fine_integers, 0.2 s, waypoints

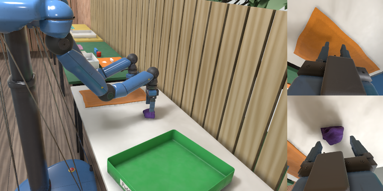R 588 -47 861, 0 -1 -100, -13 -99 1, 94. L 554 216 871, 8 0 -100, -82 -56 -6, 40. Base. Camera 86 -1263 1557, 32 85 -43, 95 -32 7
58818,-4671,86150,31284,-2062,-24,9400,55423,21630,87110,-27456,14495,-1046,3968,0,0,0

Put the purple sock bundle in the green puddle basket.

59249,-4067,84013,31285,-2072,-18,9400,55428,21607,87125,-27457,14495,-1044,3968,2,-3,-1
